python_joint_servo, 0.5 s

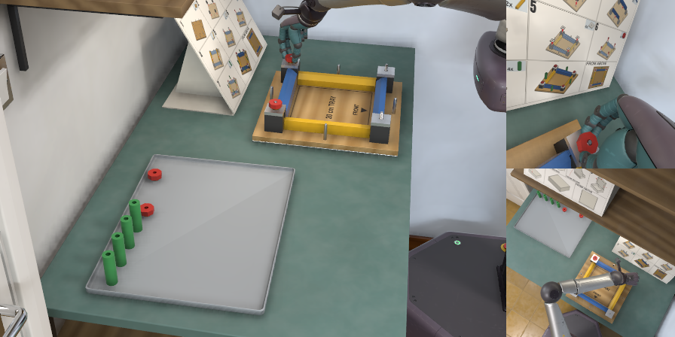R joints -41 69 -68 95 60 30 17, 612 -103 893, 2 0 -100, 56 -83 1, 22, tips 11 28 124, 24 63 126, 6 67 125, -10 43 56, -22 42 51. Torso joints 698. Base. Camera 413 1660 1755, 14 -81 -57, -99 -17 0
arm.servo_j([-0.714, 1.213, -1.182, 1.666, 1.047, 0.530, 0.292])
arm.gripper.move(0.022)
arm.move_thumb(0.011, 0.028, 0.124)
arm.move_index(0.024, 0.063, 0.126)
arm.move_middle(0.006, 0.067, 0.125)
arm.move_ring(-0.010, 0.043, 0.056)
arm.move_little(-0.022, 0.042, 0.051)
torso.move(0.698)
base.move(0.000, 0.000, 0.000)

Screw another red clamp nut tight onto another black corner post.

arm.servo_j([-0.723, 1.231, -1.201, 1.660, 1.030, 0.563, 0.335])
arm.gripper.move(0.007)
arm.move_thumb(0.021, 0.056, 0.114)
arm.move_index(0.021, 0.047, 0.120)
arm.move_middle(0.005, 0.051, 0.119)
arm.move_ring(-0.011, 0.043, 0.055)
arm.move_little(-0.021, 0.042, 0.051)
